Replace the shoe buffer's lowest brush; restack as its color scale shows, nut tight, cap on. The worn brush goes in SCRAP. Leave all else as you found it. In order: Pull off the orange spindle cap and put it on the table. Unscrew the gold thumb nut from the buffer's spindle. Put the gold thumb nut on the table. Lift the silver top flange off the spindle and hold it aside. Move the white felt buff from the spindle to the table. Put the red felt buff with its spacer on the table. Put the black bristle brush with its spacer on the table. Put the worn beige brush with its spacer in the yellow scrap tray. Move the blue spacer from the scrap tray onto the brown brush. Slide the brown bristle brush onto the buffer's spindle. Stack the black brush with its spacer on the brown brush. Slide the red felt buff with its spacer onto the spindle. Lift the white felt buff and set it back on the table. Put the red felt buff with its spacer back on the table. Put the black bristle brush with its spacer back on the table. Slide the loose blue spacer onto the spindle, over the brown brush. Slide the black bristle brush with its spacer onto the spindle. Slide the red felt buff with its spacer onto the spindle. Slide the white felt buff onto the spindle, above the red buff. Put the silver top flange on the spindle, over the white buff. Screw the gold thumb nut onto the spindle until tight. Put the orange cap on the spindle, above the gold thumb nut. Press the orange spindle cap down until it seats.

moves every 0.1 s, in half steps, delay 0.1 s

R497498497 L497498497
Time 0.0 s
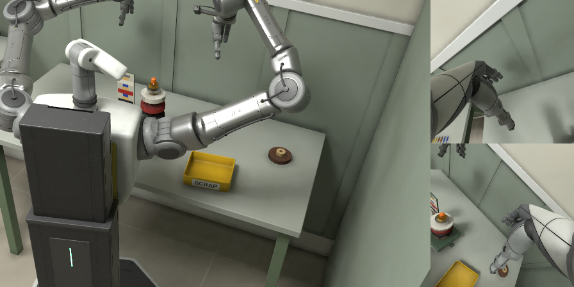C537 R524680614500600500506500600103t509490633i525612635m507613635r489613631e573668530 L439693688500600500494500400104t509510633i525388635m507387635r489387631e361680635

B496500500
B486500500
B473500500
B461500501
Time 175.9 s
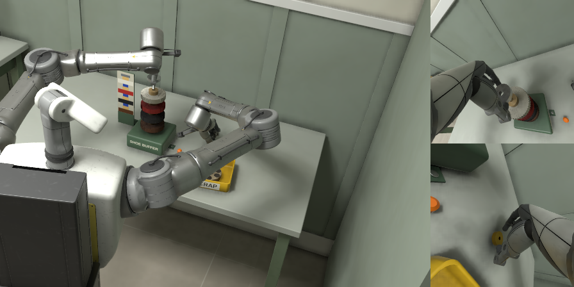C537 R534792629548588502497500600023t515523623i517577624m507547580r489544571e562708542 L472727631500600500514500401026t515479622i517423624m507451568r489453560e391696579

Rt501505499i501495500 L497536497
Rt501505499i500498500 L499534498
Ri500496499 L499528498
R499498498t501511497i502488495m500500497r500500498 L497516497
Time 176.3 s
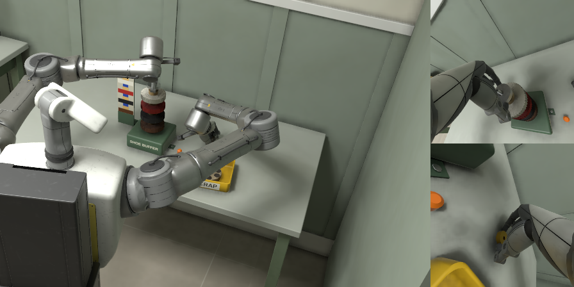C537 R534794629548588502497500600018t516526622i518574624m507547580r489544571e562710543 L472734631500600500514500401025t515479622i518423624m507451568r489453560e390701580

Rt501518494i503481491r500500497
Rt502520494i504480491m500500496r500500497 L499498498
Rt502521494m500500497r500500497
Rt501521494m500500497r500500497
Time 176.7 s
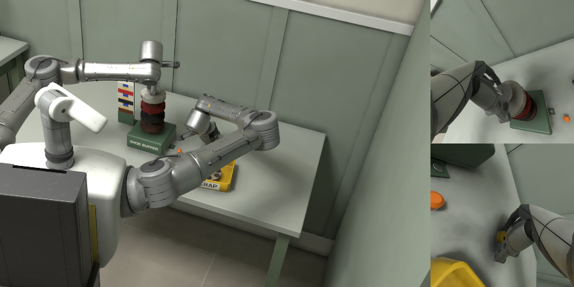C537 R534795629548588502496500600016t516527622i518571623m507547577r489544568e562710543 L472737631500600500515500401025t515479622i518423624m506451568r489453560e390702581

R499494498t501521494m500500497r500500497
R499486498t502520494i502481492m500500497r500501497
R499476498t502520494m500500497r500501497
Rt502520494m500500497r500501497
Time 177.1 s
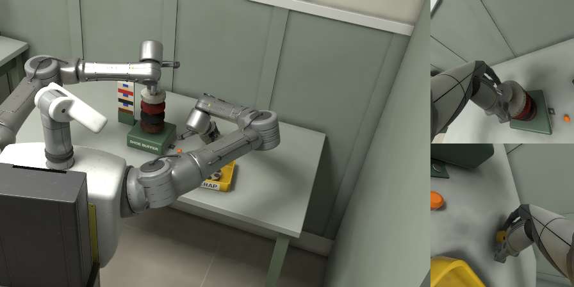C537 R534794629548588502496500600015t516527622i519571623m507547573r489544565e562709542 L472737631500600500514500401025t515479622i518423624m506451568r489453560e390702581

R496490499t502520494m500500497r500501497
Rt502521494m500501497
Rt502521494r500501498
Rt502521493m500501499r500501499
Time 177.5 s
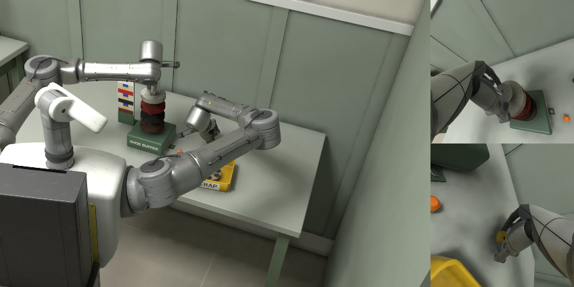C537 R534791629548588502496500600015t516527622i518571623m507547569r489545561e562708542 L472737631500600500514500401025t515479622i518423624m506451568r489453560e390702581

Rt502520493m500501499
R501496498t502520493r500501500
Rt502520493
Rt502520493
Rt502520493
Rt502520493
Rt502520493
Rt502520493 L499498498t502489498i501512496
Rt502520493 L499500498t500499500i500501500
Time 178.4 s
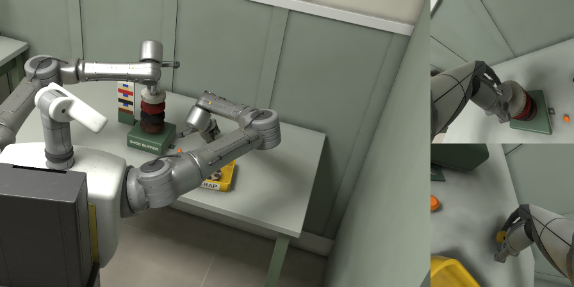C537 R534791629548588502497500600016t516528622i518571623m507549567r489547560e562708542 L472737631500600500514500401025t515479622i518423624m506451568r489453560e390702581

R497484497t502520493 Lt500501500i500499500
R496464499t502520493
R486444498500496500500t502520493 Lt500501500
R471430498498492499500t502520494 Li500499500
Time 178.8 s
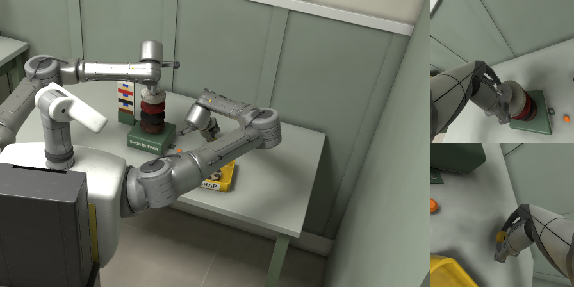C537 R534788629548588502496500600016t516528622i518571623m507549567r489547560e562706541 L472737631501600500514500401029t515481622i517421624m506451568r489453560e390702581

R456424499498490499500t502520494 L499486498t499504504i500495500m500500501
R450424500500490500500t502520493 L499464498t498507507i499489505m500499504r500502505
R446426498500490500500t502520493 L497440497t498508508i499489507m500502509e515460492
R446426498500488500500t502520493 L494422498t499504504i499494505m500500507r500501506
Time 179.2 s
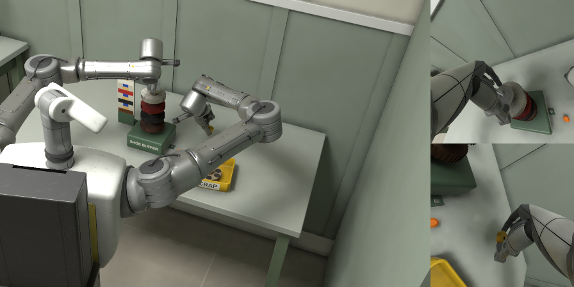C537 R526773629548588505489500599016t516528622i518571623m507549567r489547560e562699541 L472734631501600500514500401035t514485626i517415626m506451569r489454561e390700580

R444426498500488500500t502520493e479466513 L475428501t500500501m500501506r500501506
R444426500500488500500t502520493 L446456507m500501504r500501505
R444428500500488500500t502520493 L417482513r500502504
R444428500500488500500t502520494 L397492515t500501500r500501502
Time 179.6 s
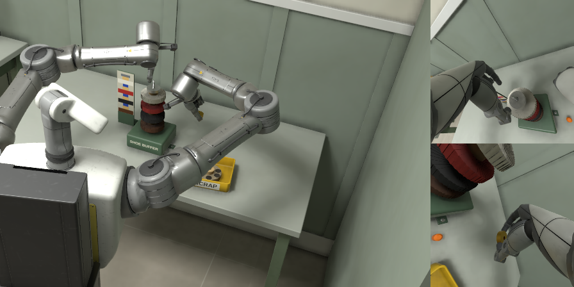C537 R514757629547588509481500598016t516528622i518571623m507549567r489547560e558692542 L467720632500600500514500401041t513488630i516409631m506452578r489456569e387692579

R446426498500488500500t502520494 L390492513m500500501
R448426499498488499500t502520493 L390492513e406504499
R446426498500488500500t502520493 L390492513e410502494
R446428498500488500500t502520493 L389492515e413506491
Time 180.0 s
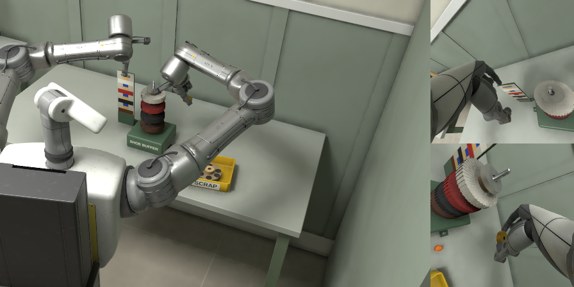C537 R503741630546588513471501596016t516528622i518571623m507549567r489547560e554686544 L444719635501600501514501401041t513489630i516409631m506453580r489457571e365694581

R442432499500490500500t502520493 L389494515e416510487
R435438499500490500500t502520493 L389494515e420506482
R429450500500492500500t502520494 L387494514
R421466499500494500500t502520494 L389492515
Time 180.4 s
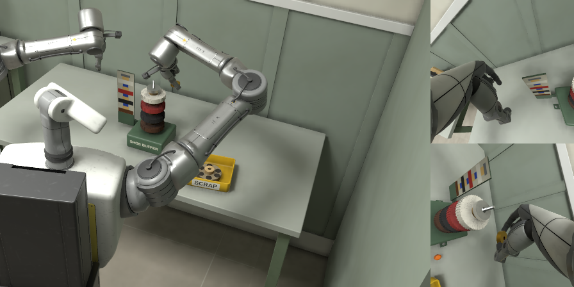C537 R490727630545588517463501593016t516528622i518571623m507549567r489547560e547680548 L420718639500600500514500401041t513489630i516409631m506453580r489457571e345695577

R423482500500496500500t502520493 L404494513
R434494499t502520493 L426494509
R459500498t502520493 L455496503
R484500497t502520493 L484498499499498502500
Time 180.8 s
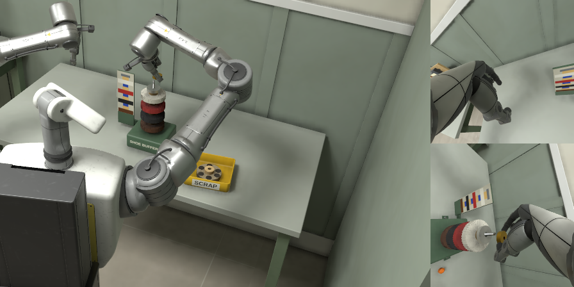C537 R474723631544588518460501592016t516528622i518571623m507549567r489547560e537677554 L399717642501600500514500401041t513489630i516409631m506453580r489457571e330697572

Rt502520494 L499498498
Rt502520494
Rt502520493
Rt503520493
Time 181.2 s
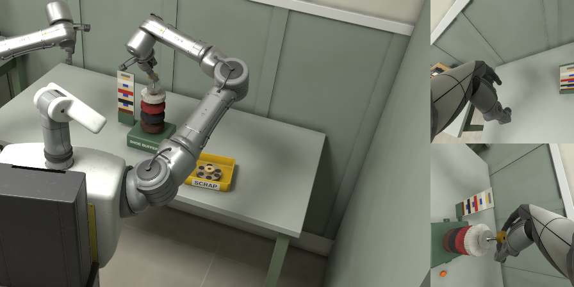C537 R472723631544588518460501592016t516528622i518571623m507549567r489547560e535677555 L397717643500600500515500401041t513489630i516409631m506453580r489457571e329697571

Rt503520493 L501498498
Rt503520494
Rt503520494 L503498497
Rt503520493
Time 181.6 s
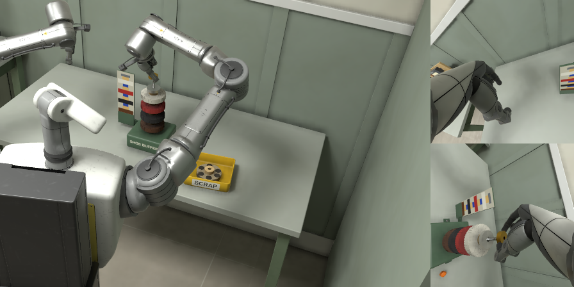C537 R472723631544588518460501592016t516528622i518571623m507549567r489547560e535677555 L397717643500600500515500401041t513489630i516409631m506453580r489457571e329697571

Rt503520493
Rt503520493
R501498498t503520494
R502500499t503520494
R504502499t503520494
R502504499t503520493
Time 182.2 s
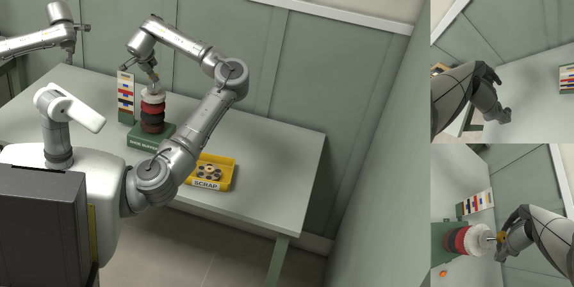C537 R472723631544588518460501592016t516528622i518571623m507549567r489547560e535677555 L397717643500600500515500401041t513489630i516409631m506453580r489457571e329697571

R501508498t503520493
R501512498t503520493
R501512498t503520493
R499506498t503520494
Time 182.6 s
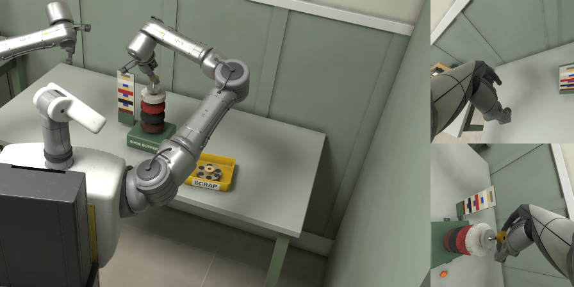C537 R472726631544588518460501592016t516528622i518571623m507549567r489547560e536678555 L397717643500600500515500401041t513489630i516409631m506453580r489457571e329697571

Rt503520494
Rt503520493
R501498496t503520493
R501500496t503520493
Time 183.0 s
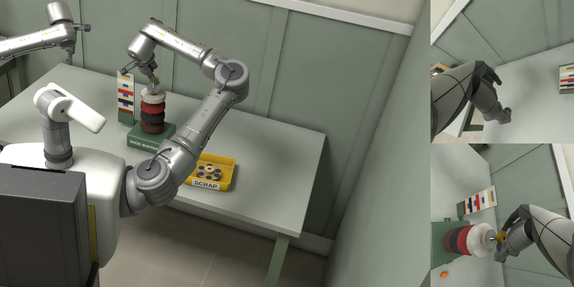C537 R472726631544588518460501592016t516528622i518571623m507549567r489547560e536678556 L397717643500600500515500401041t513489630i516409631m506453580r489457571e329697571

R501508498t503520494
R501516498t503520494
R499520498t503520493
R499518498501502498500t503520493
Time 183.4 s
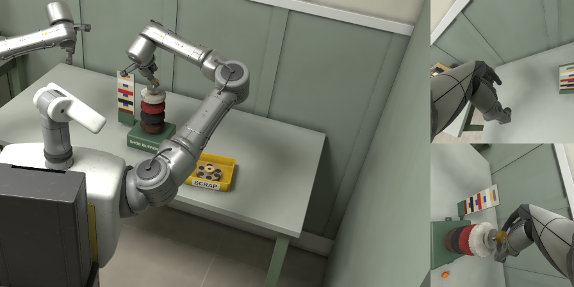C537 R472729631544588518460501592016t516528622i518571623m507549567r489547560e536679556 L397717643500600500515500401041t513489630i516409631m506453580r489457571e329697571

R501510498502516499500t503520493
R500502500502530501500t503520494
R500500500502536501500t503520494 L499498498
R500500500500536500500t503520494
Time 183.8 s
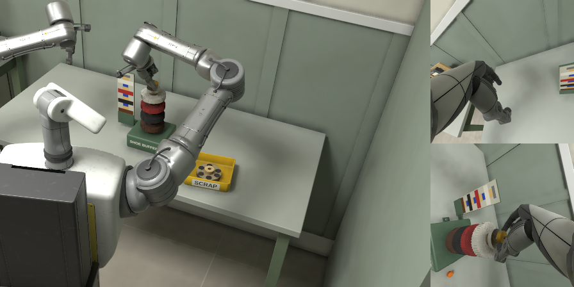C537 R472731631546588512475500597016t516528622i518571623m507549567r489547560e533679558 L397717643500600500515500401041t513489630i516409631m506453580r489457571e329697571

R500500500500536500500t503520494
R500500500500536500500t503520494
R502500501501522498500t503520493
R501500498
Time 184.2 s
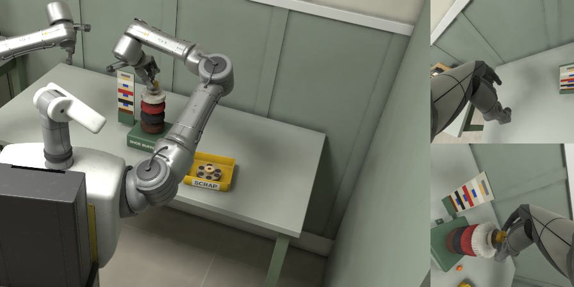C537 R472731631548588500500500600016t516527622i518571623m507549567r489547560e524678562 L397717643500600500515500401041t513489630i516409631m506453580r489457571e329697571

hold
hold
R501498498t501511497i501490496
R501498498501500504500t500500501i500499500
R503498497500502515500t500499500i500501500
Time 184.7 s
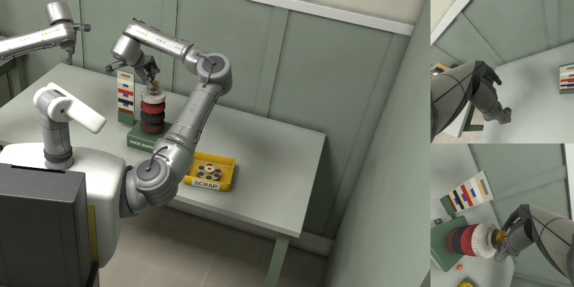C537 R472731631549587500501500600016t516527622i518571623m507549567r489547560e523677562 L397717643500600500515500401041t513489630i516409631m506453580r489457571e329697571

R506498495501500525500
R507500496501500532500t500499499i500500499
R507500496500500534500i500501500
R509500498500500535500t500498500i500501500
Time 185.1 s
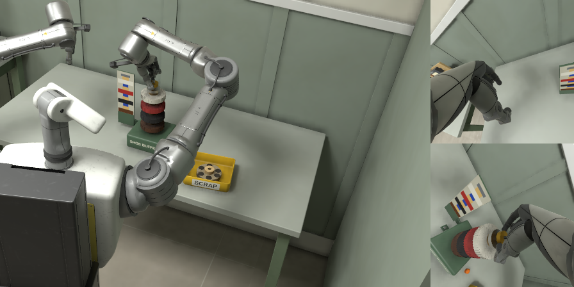C537 R472731631534594500501499600019t516526622i518574623m507549567r489547560e530680560 L397717643500600500515500401041t513489630i516409631m506453580r489457571e329697571

R509500498500500535500
R507498498500500534500
R506498500501500532500
R504498514501500519500
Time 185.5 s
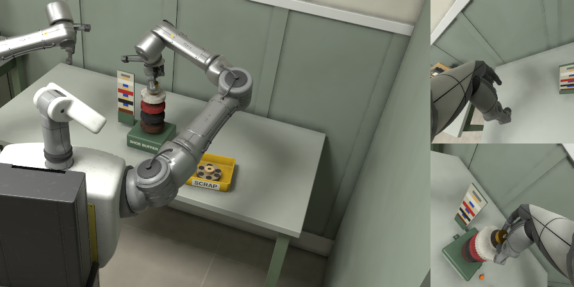C537 R472732631509600500501500600021t515524622i518575623m507549567r489547560e540685556 L397717643500600500515500401041t513489630i516409631m506453580r489457571e329697571

R499498525t500501500
R479500521
R463500506t501509499
R471500472t502513499
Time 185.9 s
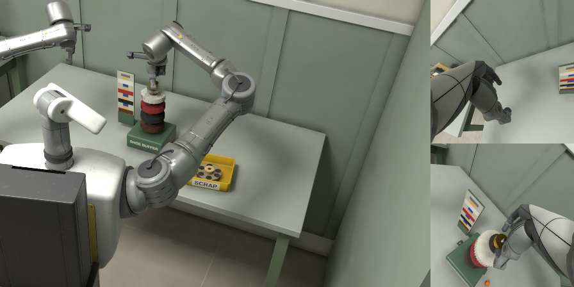C537 R471732634500600500501500600030t514515623i518575623m507549567r489547560e541688557 L397717642500600500515500401041t513489630i516409631m506453580r489457571e329697571

R494500444t502511499
R541496454t501503500i500501500m500499503r500499503
R575496485t500499500m500499506r500499505
R567500526t500497500m500499506r500499505
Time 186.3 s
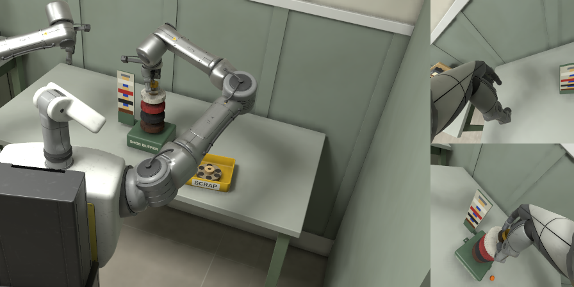C537 R470732627500600501501499600021t516528622i519581625m507548568r489547561e544687554 L396717643500600500515500401041t513489630i516409631m506453580r489457571e329697571

R525500549i499489498m500499505r500498504
R461500540m500500504r500498504
R421500512i499500500m500500505r500498504
R435496468502500501500t501505500
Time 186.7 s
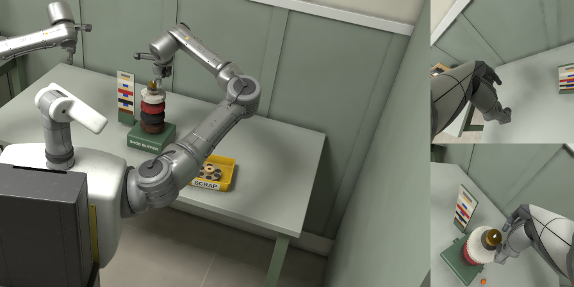C537 R476732634501600500502500600024t515520622i518575623m507547575r489544567e543689555 L398717643500600500515500401041t513489630i516409631m506453580r489457571e330697571

R477498445t502511499r500500502e510486488
R537498455t501504500m500500501
R575498485t500501500m500500501r500500501
R567500526
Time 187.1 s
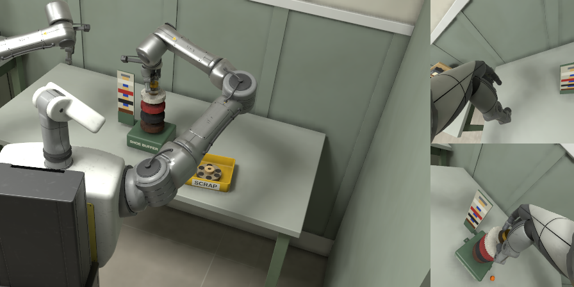C537 R469732627500600501501499600023t516526622i518583625m507547579r489543570e544686554 L396717643500600500515500401041t513489630i516409631m506453580r489457571e329697571

R525500549i500489498
R461498540i500497499
R421500512i500499500r500500501
R434498470i500501500
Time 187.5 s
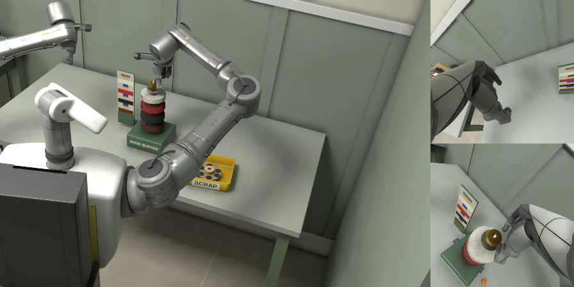C537 R476732634500600500502500600025t515520623i517575623m507547579r489543570e543688555 L398717643500600500515500401041t513489630i516409631m506453580r489457571e329697571

R477500445t502511499
R539500455t501504499m500500501
R577496486t500501500
R568500525t500499500
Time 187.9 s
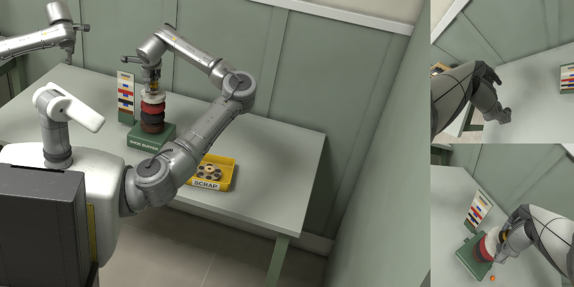C537 R469732627500600501501499600022t516526622i518582624m507547580r489543571e544687554 L396717643500600500515500401041t513489630i516409631m506453580r489457571e329697571

R525500549i500489498
R461498540i500497500
R421500512
R434498470i500501501
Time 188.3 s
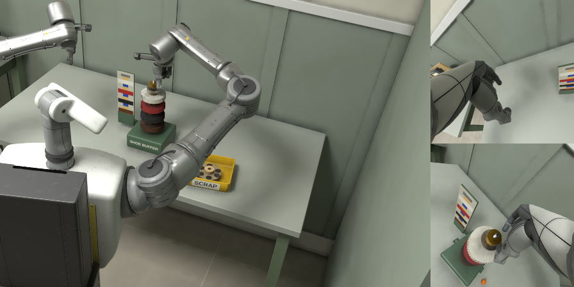C537 R476732634500600500502500600024t515520622i517575623m507547580r489543571e543689555 L398717643500600500515500401041t513489630i516409631m506453580r489457571e329697571

R477498445t502511499i500501500
R539498455t501504500
R577496486t500501500
R567500526i499494499
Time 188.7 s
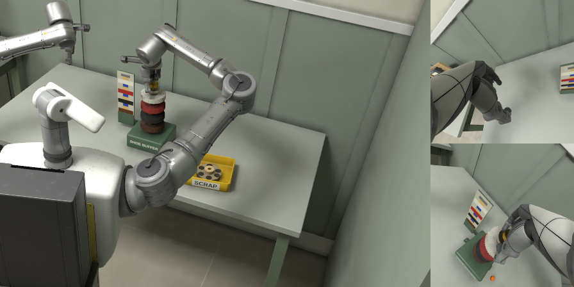C537 R469732627500600501501499600022t516526622i518582625m507547580r489543571e544687554 L396717643500600500515500401041t513489630i516409631m506453580r489457571e329697571

R525500549t500499500i500489498
R463500541i500497499e451500538
R422500510
R433496467i500501501
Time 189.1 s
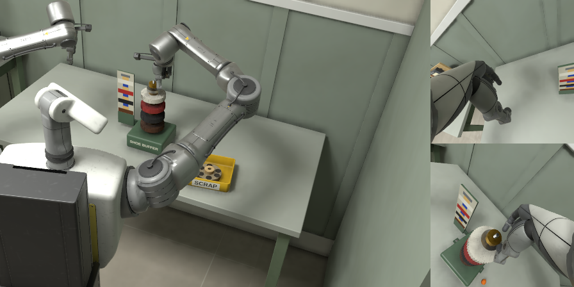C537 R476733635500600500502500600025t515520623i517575623m507547580r489543571e543688555 L398717643500600500515500401041t513489630i516409631m506453580r489457571e329697571

R471500445t502511499i500501501
R496500457t501504500
R503496482t500501500
hold
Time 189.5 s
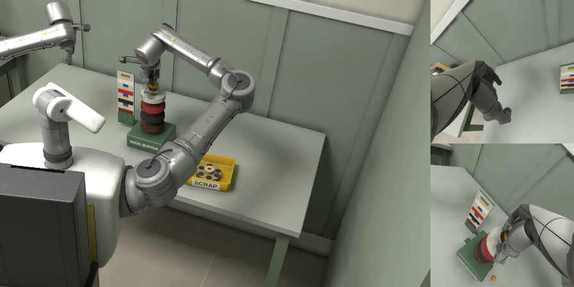C537 R467733627500600501501499600019t516526622i517576624m507547580r489543571e541686555 L397717643500600500515500401041t513489630i516409631m506453580r489457571e329697571

Rt500499500
R507498498
R543498496
R575498502i499500499
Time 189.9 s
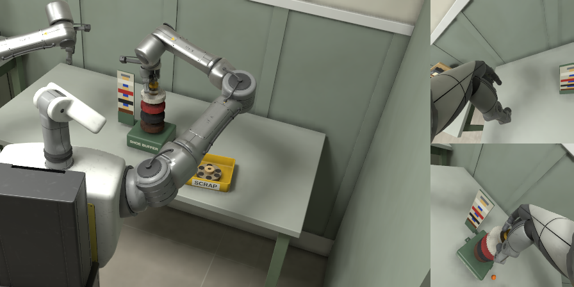C537 R467732627500600500501500600020t516525622i518576624m507547580r489543571e542686555 L397717643500600500515500401041t513489630i516409631m506453580r489457571e329697571

R570502530i499496498
R529500548i499489497
R463498539i500497499
R419500511i500499500
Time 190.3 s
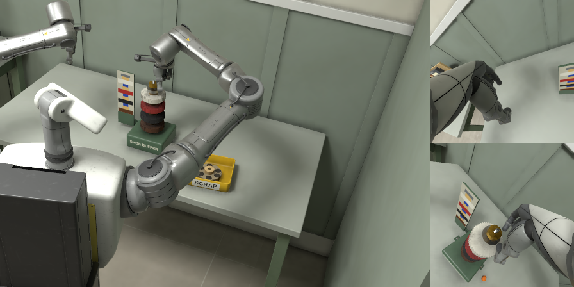C537 R478732633500600500501500600020t516525622i517576623m507547580r489543571e546688553 L398717642500600500515500401041t513489630i516409631m506453580r489457571e329697571

R432498469i500501501
R477500445t502511499
R539500453
R578498484t500501500
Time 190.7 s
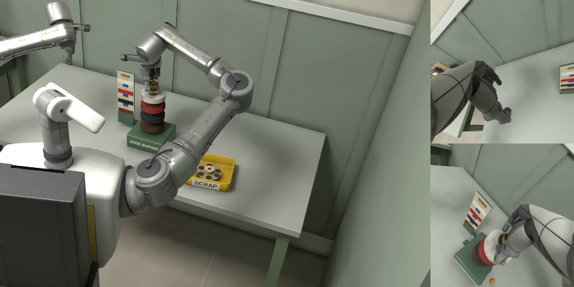C537 R467733629501600500501500600021t515525622i517576624m507547580r489543571e541687556 L396717643500600500515500401041t513489630i516409631m506453580r489457571e329697571

R567502526
R525500549i500489498
R461498540i500497499
R421500512
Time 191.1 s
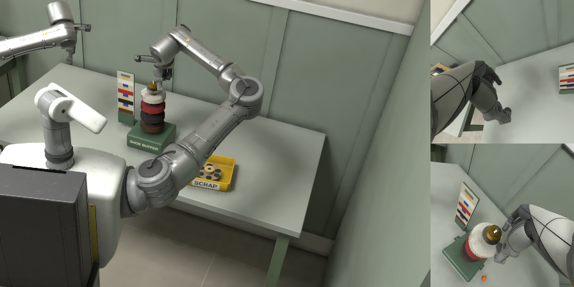C537 R478732633500600500501500600020t516526622i517576624m507547580r489543571e546689553 L398717642500600500515500401041t513489630i516409631m506453580r489457571e329697571

R433498467i500501500
R477500445t502511499
R539498455e541492466
R577496486t500501500
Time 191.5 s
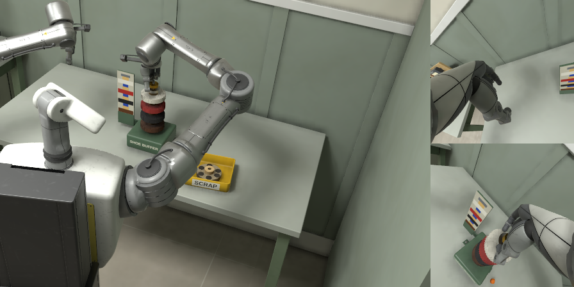C537 R467733629501600501501499600020t515525622i517576623m507547580r489543571e541687556 L396717643500600500515500401041t513489630i516409631m506453580r489457571e329697571

R570502525t500499500i499495499
R527500550i499489498
R461498540i500497500
R422500510
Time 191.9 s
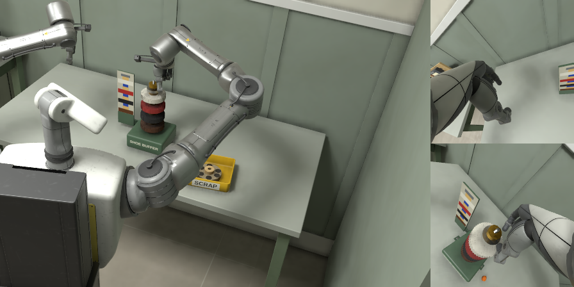C537 R478732633500600500501500600020t516525622i517576624m507547580r489543571e546688553 L398717642500600500515500401041t513489630i516409631m506453580r489457571e329697571

R432498469i500501500
R477500445t502511499
R539500455t501504500
R577496486t500501500
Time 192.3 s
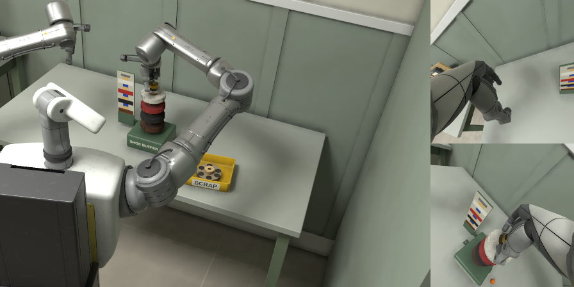C537 R467733629501600500501500600021t515524622i517576623m507547580r489543571e541687556 L396717643500600500515500401041t513489630i516409631m506453580r489457571e329697571

R572502526
R527502550i499489498
R463498541i500496499
R422500510i500499500
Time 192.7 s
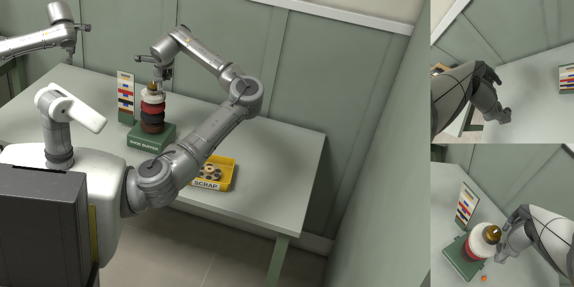C537 R478733633500600500501500600020t516526622i517577623m507547580r489543571e546688553 L398717643500600500515500401041t513489630i516409631m506453580r489457571e329697571

R433498467i500501500
R472498446t502512499
R536498457t501504499
R577498486t500501500
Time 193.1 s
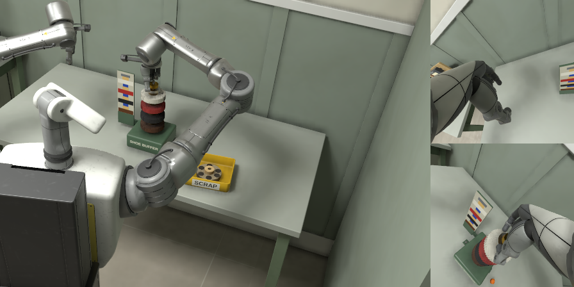C537 R467733629501600501501499600020t515525622i517576623m507547580r489543571e541687556 L396717643500600500515500401041t513489630i516409631m506453580r489457571e329697571

R574504526t500499500i499498499
R545504553i496491498
R471500539i499495499
R422498510i499499500
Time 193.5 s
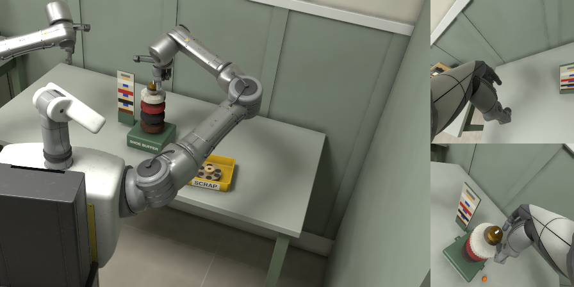C537 R478733633500600500501500600020t516525622i518577623m507547580r489543571e546689553 L397717643500600500515500401041t513489630i516409631m506453580r489457571e329697572

R430496469
R467496444t502512499e505484491
R535498454t501505499
R577498486t500501500
